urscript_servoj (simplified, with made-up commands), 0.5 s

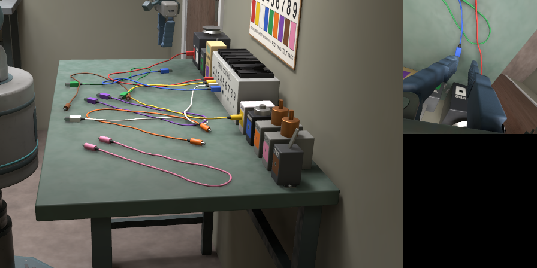R joints -13 39 86 9 53 12, 636 168 100, 1 13 -99, 7 99 13, 25. Torso joints 137. Base. Camera -88 -1616 520, 41 84 -36, 90 -43 4
servoj([-0.2240, 0.6822, 1.5043, 0.1519, 0.9189, 0.2042])
rq_move(185)
set_torso([0.137])
set_base([0.000, 0.000, 0.0000])

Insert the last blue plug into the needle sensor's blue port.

servoj([-0.2277, 0.6864, 1.4998, 0.1513, 0.9196, 0.2075])
set_base([-0.008, -0.038, -0.0009])
